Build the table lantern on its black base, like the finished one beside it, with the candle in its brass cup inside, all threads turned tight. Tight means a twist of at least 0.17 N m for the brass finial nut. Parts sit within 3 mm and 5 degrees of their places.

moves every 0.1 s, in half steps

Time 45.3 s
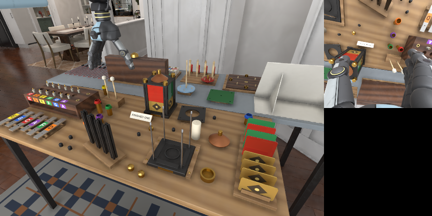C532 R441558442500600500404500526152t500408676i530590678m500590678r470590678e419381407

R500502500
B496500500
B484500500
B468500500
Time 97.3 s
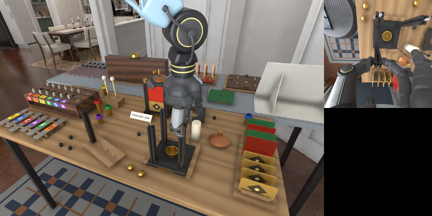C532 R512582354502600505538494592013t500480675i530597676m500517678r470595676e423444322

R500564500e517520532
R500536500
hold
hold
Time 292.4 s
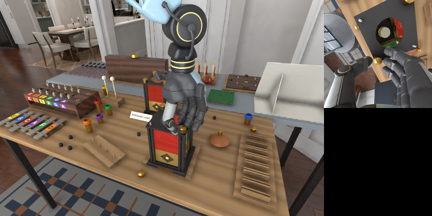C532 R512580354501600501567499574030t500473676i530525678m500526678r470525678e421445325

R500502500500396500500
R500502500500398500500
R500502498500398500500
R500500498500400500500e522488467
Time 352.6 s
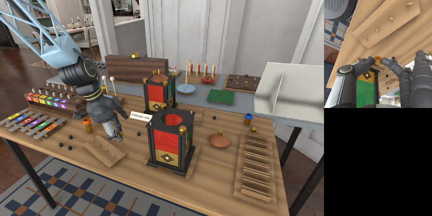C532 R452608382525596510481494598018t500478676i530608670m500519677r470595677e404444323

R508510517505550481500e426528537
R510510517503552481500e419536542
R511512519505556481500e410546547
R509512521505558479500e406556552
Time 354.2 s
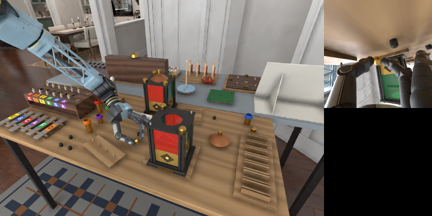C532 R466625392554562443581480555018t500478676i530608670m500519677r470595677e383496371

hold
hold
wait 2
R500504500500502500500
R500506500
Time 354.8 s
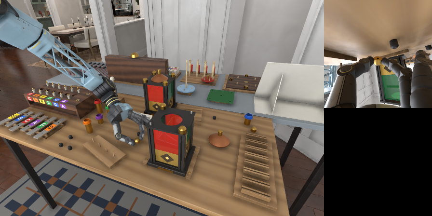C532 R466626392554562443581480555018t500478676i530608670m500519677r470595677e383496371

R500510500
R500510500
R500510500
R500510500
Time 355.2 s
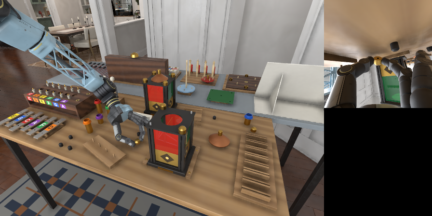C532 R466627392554562443581480555018t500478676i530608670m500519677r470595677e383497372

R500510500
R500510500
R500502500
hold
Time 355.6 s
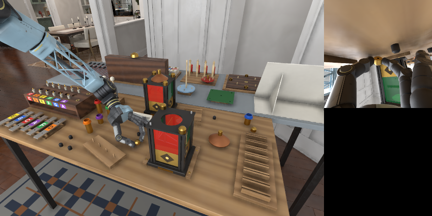C532 R466628392554562442581480555017t500478675i530608670m500519677r470595677e383498372

hold
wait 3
Rt500507498m500490497
Rt500502499m500497499
Rt500499500m500501500
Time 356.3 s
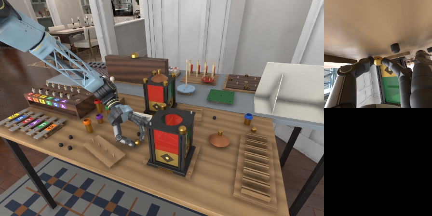C532 R466628392554562443581480555018t500478676i530608670m500520678r470595677e383498372

hold
Rt500499500
Rt500498500m500500499
Rt500496500m500502499
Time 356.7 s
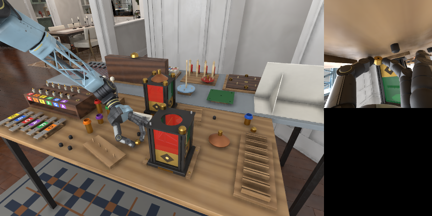C532 R466628392554562443581480555021t500477675i530608670m500522678r470595677e383498372

Rt500491500i500505496m500507500r500510495
Rt500488500i500511492m500509500r500517491
Rt500487501m500506501r500517490
Rt500489501i500508494r500513491
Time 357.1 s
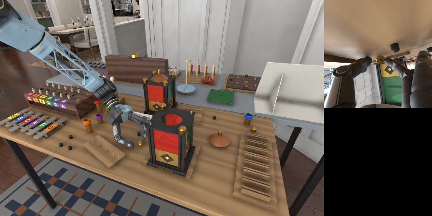C532 R466628392554562443581480555034t500471675i530613667m500529678r470608670e383498372

Rt500491501i500505496
Rt500492501i500505496r500507495
Ri500505495
Rt500493502i500505495r500505496
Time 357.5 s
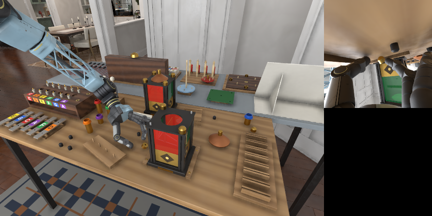C532 R466627392554562442581480555041t500466675i530620661m500530678r470617664e383498372

Rt500494502i500505496r500507494
R500502500i500505496r500506494
R500488498i500505496
R500470498t500496502r500503497
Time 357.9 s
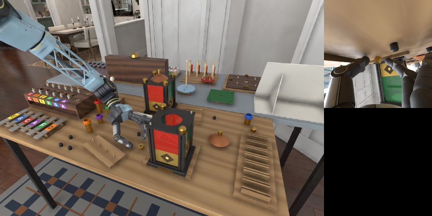C532 R466627392554562442581480555044t500463676i530624658m500530678r470621660e383497372

R500454498t500501501
R500452500t500505500
R500470500t500505499
Rt500504499r500505496
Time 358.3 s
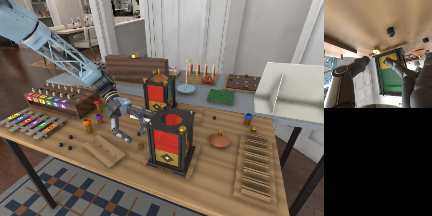C532 R466618392554562443581480555043t500464677i530625657m500530678r470622660e383491368

hold
Rr500502498
hold
hold
